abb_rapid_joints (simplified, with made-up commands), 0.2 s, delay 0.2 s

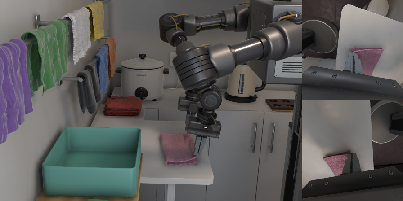R joints 85 0 -117 115 -66 -23 113, 369 -23 42, 11 7 -99, -99 0 -11, 2. L joints 80 32 -116 134 -69 -37 97, 352 209 44, 16 -8 -98, 99 0 16, 3. Torso joints 841. Base. Camera 497 1540 645, 2 -95 -30, -100 -2 1
T_ROB_R: MoveAbsJ [84.9,-0.5,-117.0,114.9,-65.9,-23.1,112.8], v10, fine, tool0;
T_ROB_R: g_MoveTo 2.5;
T_ROB_L: MoveAbsJ [80.1,32.4,-116.5,134.3,-68.6,-37.4,96.9], v10, fine, tool0;
T_ROB_L: g_MoveTo 3.4;
Set_torso [840.9];
Set_base [0.0,0.0,0.0];

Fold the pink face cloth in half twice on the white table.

T_ROB_R: MoveAbsJ [89.7,2.1,-112.9,114.7,-66.6,-16.6,110.1], v150, fine, tool0;
T_ROB_R: g_MoveTo 0.0;
T_ROB_L: MoveAbsJ [86.8,34.6,-113.0,134.6,-69.5,-27.1,95.8], v150, fine, tool0;
T_ROB_L: g_MoveTo 0.0;
